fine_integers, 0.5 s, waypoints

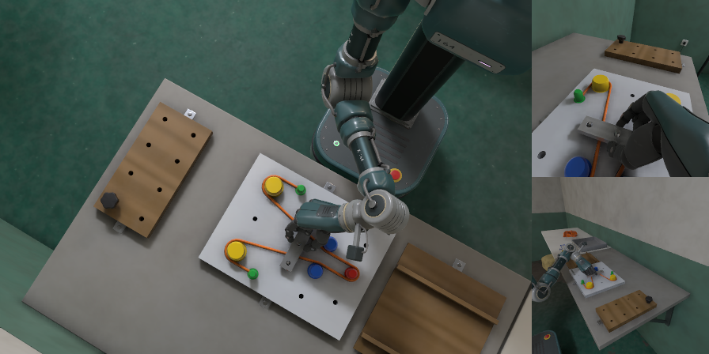R 528 -70 40, 52 -1 -85, 2 -100 3, 11, tips 17 29 124, 16 67 125, 7 45 63, -11 43 56, -22 42 51. Base. Camera 622 -97 1184, -16 -9 -98, -50 87 0
52798,-7010,3956,30026,397,8432,1148,1664,2932,12415,1566,6680,12519,678,4480,6277,-1050,4308,5561,-2203,4161,5077,0,0,0

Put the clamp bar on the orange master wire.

52781,-6961,3931,30026,407,8418,1993,1661,2243,12427,1513,7303,12537,678,4480,6377,-1074,4341,5539,-2160,4157,5074,0,-4,1
